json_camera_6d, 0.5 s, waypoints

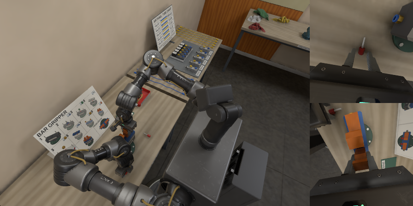R -165 168 1044, -9 64 77, -88 -42 25, 30. L -170 398 1034, -9 64 76, 48 -65 59, 34. Base. Camera 1886, 9 -64 -76
{"right": {"position": [-0.165, 0.168, 1.044], "rotation": [-0.475, 0.650, -0.593, -0.876, -0.416, 0.246], "gripper": 0.030}, "left": {"position": [-0.170, 0.398, 1.034], "rotation": [-0.872, -0.420, 0.252, 0.482, -0.645, 0.593], "gripper": 0.034}, "base": [0.000, 0.000, 0.000]}

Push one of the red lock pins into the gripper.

{"right": {"position": [-0.166, 0.175, 1.053], "rotation": [-0.471, 0.647, -0.600, -0.878, -0.411, 0.245], "gripper": 0.022}, "left": {"position": [-0.170, 0.405, 1.042], "rotation": [-0.868, -0.427, 0.254, 0.489, -0.642, 0.591], "gripper": 0.011}, "base": [0.000, 0.000, -0.001]}
